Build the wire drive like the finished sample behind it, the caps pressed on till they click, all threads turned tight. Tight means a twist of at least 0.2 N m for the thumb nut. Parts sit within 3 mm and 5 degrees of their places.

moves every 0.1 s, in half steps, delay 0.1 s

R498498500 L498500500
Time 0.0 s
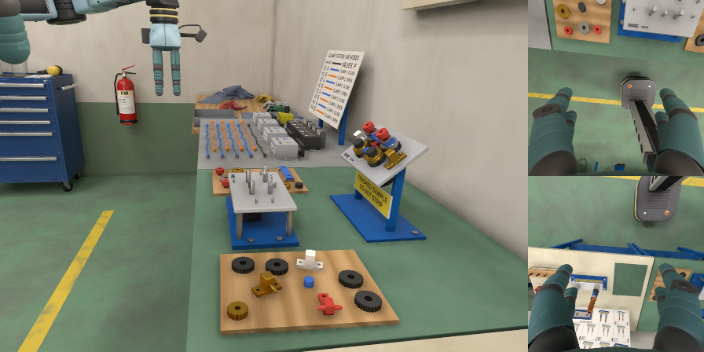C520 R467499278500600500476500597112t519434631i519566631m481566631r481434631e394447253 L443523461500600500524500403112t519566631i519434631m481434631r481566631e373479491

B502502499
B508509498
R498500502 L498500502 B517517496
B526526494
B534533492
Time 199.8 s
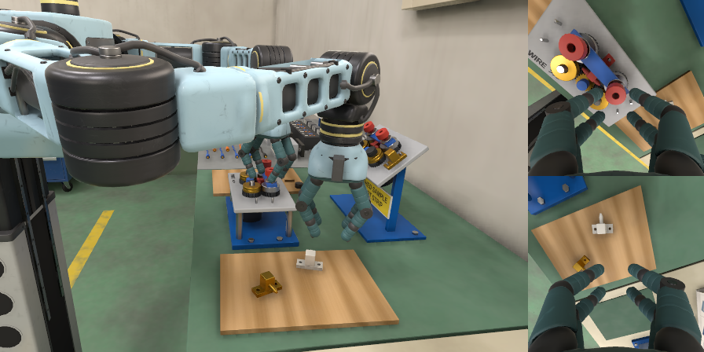C520 R526564372501600501598500480031t519477631i519524631m481523631r481477631e468514322 L502562428500600500589500455034t519525631i519475631m481476631r481524630e468509497

L520498503500358500500e502500490
L520498507500358500500e498498494
L518498513500358500500e500498498
L513498517500358498500e500498504
L509498520500360500500e500502508
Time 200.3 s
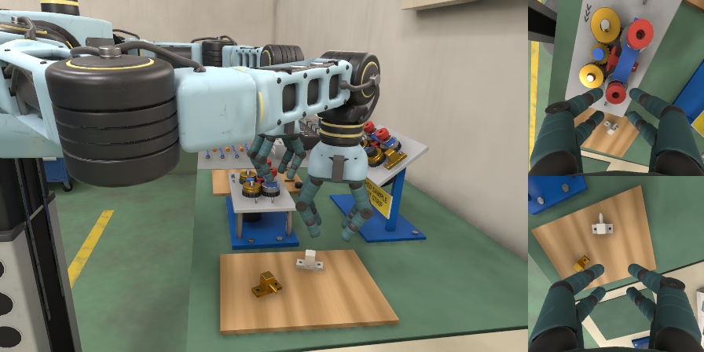C520 R526564372501600501598500480031t519477631i519524631m481523631r481477631e468514322 L507562428499600500575501566034t519525631i519475631m481475631r481525631e468508495

L507500522500360500500e498502512
L503500524500358500500e497504516
L497500524500358500500e497500516
L493498524500358500500e497498518
L487498522500358500500
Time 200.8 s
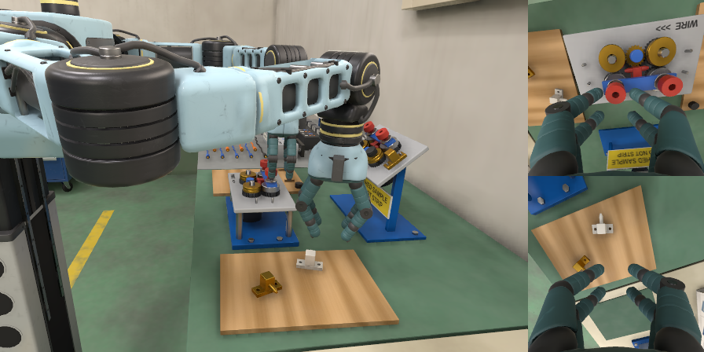C520 R526564372501600501598500480031t519477631i519524631m481523631r481477631e468514322 L508562433500600500488500599034t519525631i519475631m481475631r481525631e468508498

L483498519500358500500
L479498517500358500500
L477500513500358502500e497502516
L478500509500358502500e496496512
L476500503500358500500e498498510
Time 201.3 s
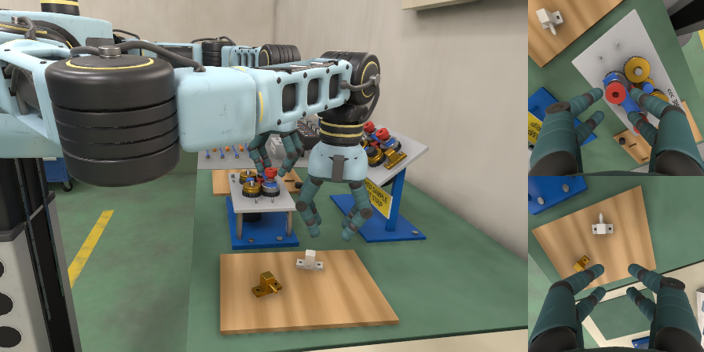C520 R526564372501600501598500480031t519477631i519524631m481523631r481477631e468514322 L505562436500600500406500535034t519525631i519475631m481475631r481525631e467509503

L476498497500358500500e498500506
L476498493500358500500
L478498489500358500500t500496500i500503500m500503500r500497500
L481500485500358500500t500496499i500508498m500508498r500493498e504500490
L485500483500364500500t500497500i500503500m500503500r500497500e501496486
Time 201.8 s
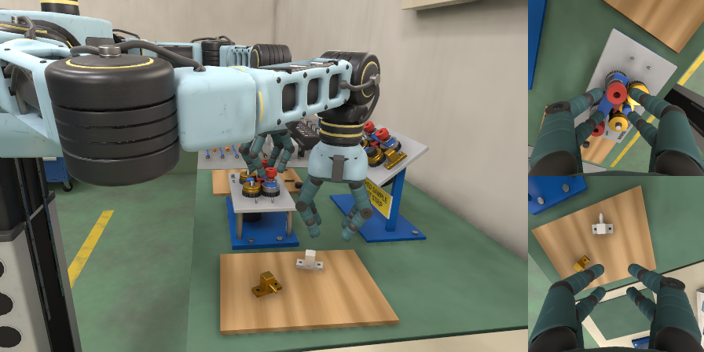C520 R526564372501600501598500480031t519477631i519524631m481523631r481477631e468514322 L500562435500600500433500426031t519523631i519476631m481476631r481524631e467508504

L491498486500384500500t500495499i500509498m500510498r500491498e505494484
L494498488500412500500t500490497i500516495m500516495r500484495e502496488
L496498494500448500500t500485494i500523490m500523490r500477490e502502492
Lt500483493i500525488m500522489r500478489
Lt500482493i500527487r500484492
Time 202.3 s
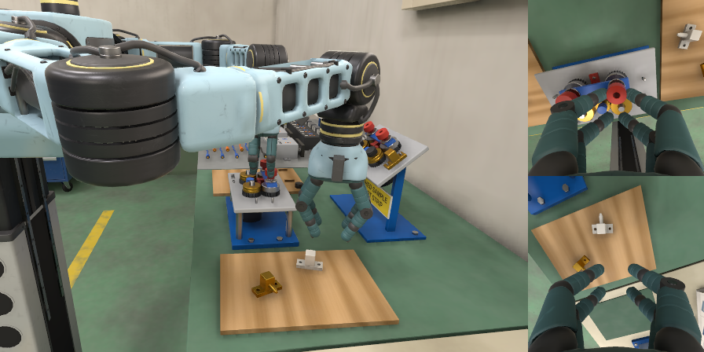C520 R526564372501600501598500480031t519477631i519524631m481523631r481477631e468514322 L499562432500600500496500400020t519519630i519483630m481493627r481508626e467508502

Lr500487494
Lt500483494r500487494
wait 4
L496498504
hold
hold
L496498506500522500500
L498498510500548500500
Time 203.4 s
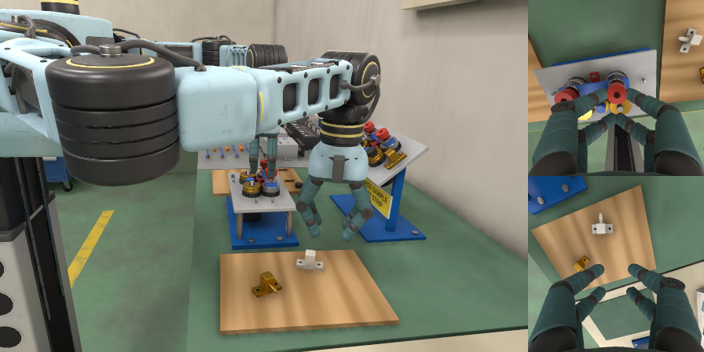C520 R526564372501600501598500480031t519477631i519524631m481523631r481477631e468514322 L499562432500600500498500400019t519518630i519483630m481495626r481505626e467508502

L499498516498586500500
L503498520498616500500e497500514
L507498520500634500500e496496512
L511498518500640498500e498498508
L515498515500642498500e500502500
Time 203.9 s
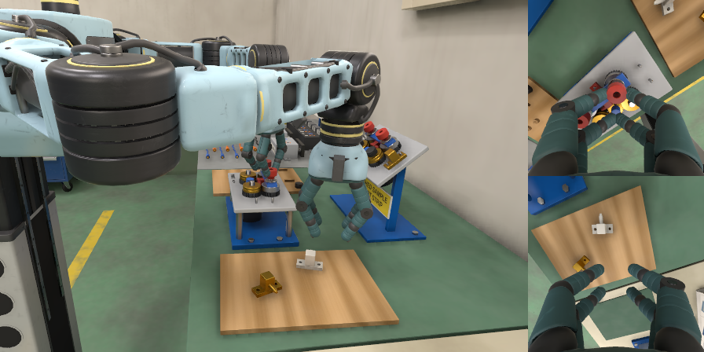C520 R526564372501600501598500480031t519477631i519524631m481523631r481477631e468514322 L500562435499600500438499421019t519518630i519483630m481495626r481505626e467508504

L518498513500642500500e500502498
L518498507500642500500e502498490
L518498503500642500500e505502486
L518498497500642500500e505502480
L516498493498642500500e505502480
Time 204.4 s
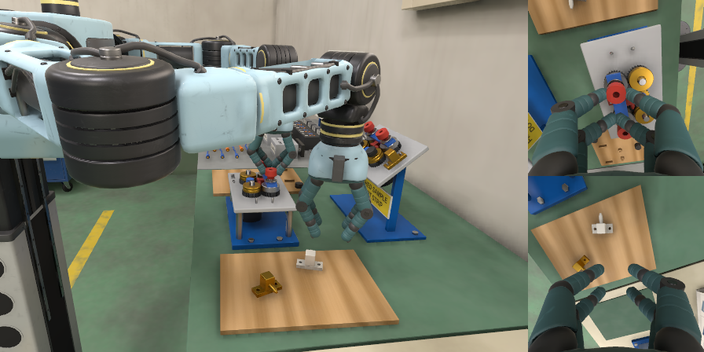C520 R526564372501600501598500480031t519477631i519524631m481523631r481477631e468514322 L505562437499600500404499528019t519517630i519482630m481495626r481505626e467508503

L512498488498642500500e505502478
L511498486498644498500e505502478
L505498482500644498500e505500474
L501498482500642498500e505500476
L495498482500642500500e503498476
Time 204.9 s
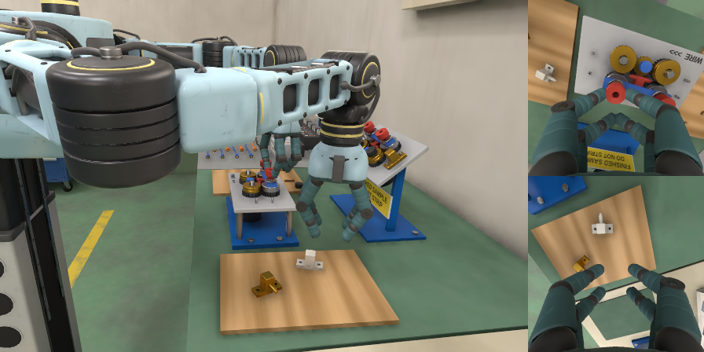C520 R526564372501600501598500480031t519477631i519524631m481523631r481477631e468514322 L508562433500600500481500598019t519517630i519482630m481495626r481505626e468508498

L491498482500642500500e505500476
L487498483500644500500e503500482
L483498485500642498500e503500486
L478498489500642498500e500502496
L476498493500642500500e498502498
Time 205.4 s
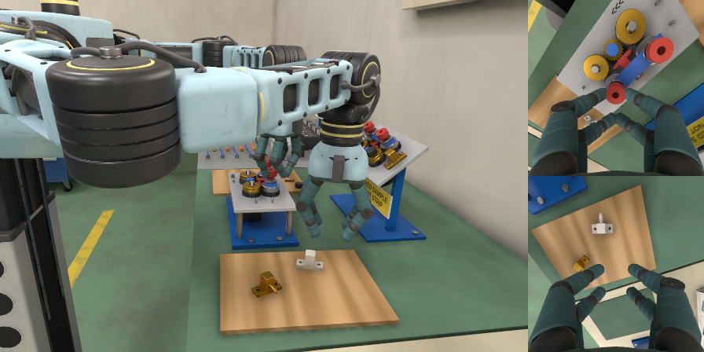C520 R526564372501600501598500480031t519477631i519524631m481523631r481477631e468514322 L507562428500600500577500563019t519517630i519482630m481495626r481505626e468508496

L474498499500642500500e500502502
L474498503500642500500e500498504
L474498509500642500500
L476498511500638500500
L479500513500616500500
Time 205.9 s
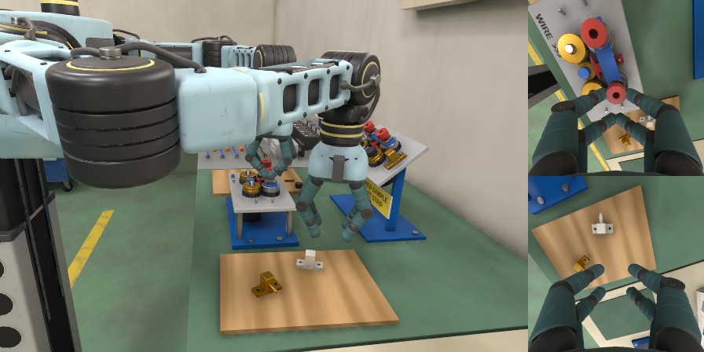C520 R526564372501600501598500480031t519477631i519524631m481523631r481477631e468514322 L502562428500600500596500471019t519518630i519483630m481495626r481505626e468508497

L485500513500588500500t500487495i500521491m500510495r500490495
L490498510500552500500t500496499i500507498m500503499r500497499
L494498506500524500500t500501500i500498500m500499500r500501500
Lt500502500i500497500m500498500r500503500
Lr500502500
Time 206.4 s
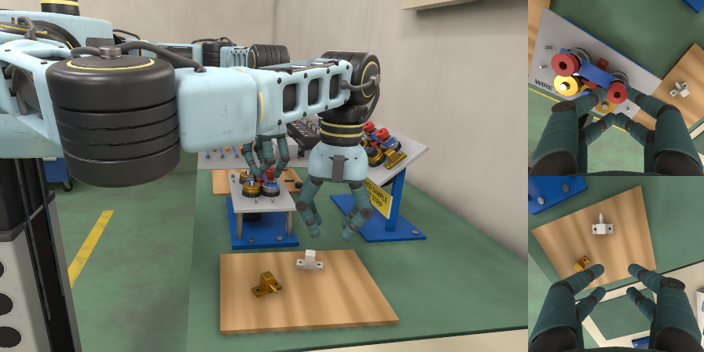C520 R526564372501600501598500480031t519477631i519524631m481523631r481477631e468514322 L500562429500600500561500421021t519520630i519482631m481493627r481506627e468509499

hold
L498500502500496500500t500503500i500496500m500493501r500507501
L500500500500476500500t500505500i500495500m500488503r500512503
L504500496500450500500t500505501m500487504r500513504e502496492
L508498492500414500500t500501500m500489503r500510503
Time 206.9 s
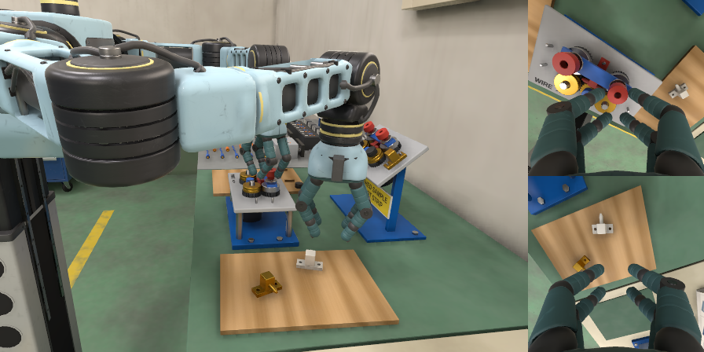C520 R526564372501600501598500480031t519477631i519524631m481523631r481477631e468514322 L500562429499600500567500425032t519525630i519477630m481485628r481515628e468509499

L514498493500386500500i500499501m500493502r500507502
L516498495500368500500t500499500m500495501e505500484
L520498499500360500500e503498486
L520498503500358498500r500502500e502496488
L518500507500358500500e502500492
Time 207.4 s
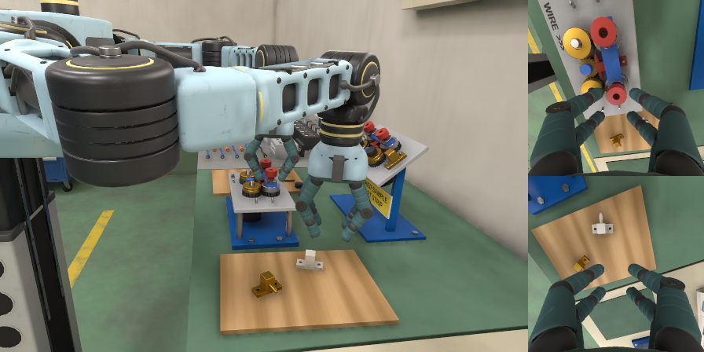C520 R526564372501600501598500480031t519477631i519524631m481523631r481477631e468514322 L504562428499600500598501517034t519525631i519475631m481476631r481524631e468508496

L516500513500358500500e502502496
L515500517500358500500e498500504
L511498520500358500500e500498506
L507498522500358500500e500500510
L501498522500358500500e497502514
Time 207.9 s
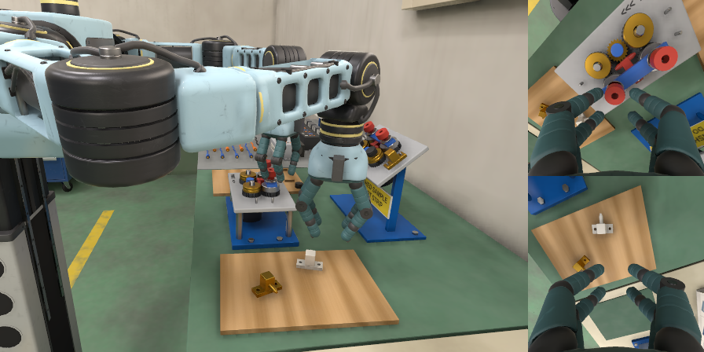C520 R526564372501600501598500480031t519477631i519524631m481523631r481477631e468514322 L508562430500600500541500591034t519525631i519475631m481475631r481525631e468508496

L497498524500358500500e497500516
L493500524500358500500e497500518
L489500524500358500500e495500522
L483500519500358500500e495504522
L479498517500358502500e495500516
